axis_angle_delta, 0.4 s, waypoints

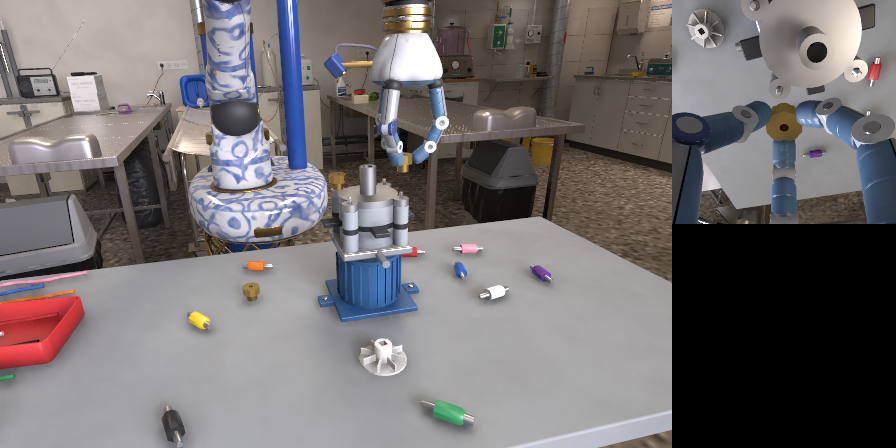R 547 212 1038, 0 0 -100, -70 71 0, 21, tips 0 -19 146, 16 9 147, -15 9 146. Base. Camera 1085 -8 1160, -91 21 -36, 23 97 -3

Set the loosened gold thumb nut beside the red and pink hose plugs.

position: -6.5 4.7 1.5; rotation: 0.00 0.01 -1.00 30.8; gripper: 0.5; thumb: 0.0 1.1 -0.5; index: -1.4 -0.9 -0.8; middle: 1.5 -0.7 -0.8
base: 0.0 0.0 0.0
